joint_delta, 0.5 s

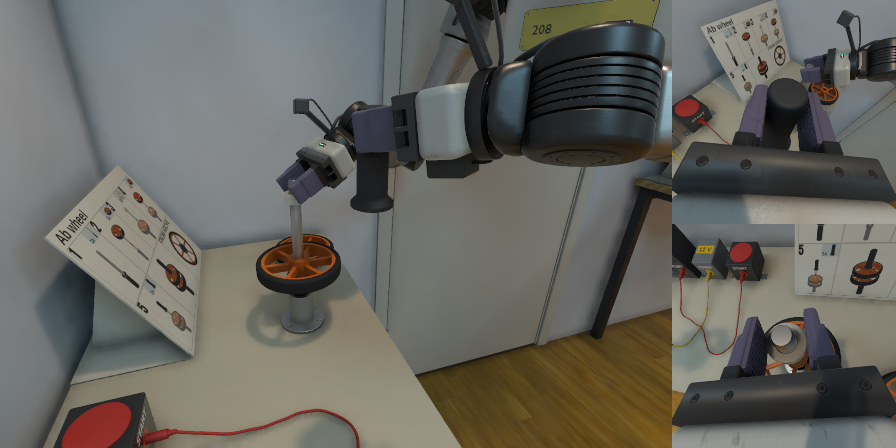R joints 12 17 -22 108 -12 -61 -144, 577 -209 284, 86 -9 -50, -10 -99 0, 39. L joints 49 26 -48 79 -64 50 -66, 620 41 417, 16 -97 -19, -99 -16 0, 33. Torso joints 525. Base. Camera 879 304 475, -56 -72 -40, -79 61 -1

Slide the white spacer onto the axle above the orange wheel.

R461472499360422658560490 L500500500500500500499467 B500500500
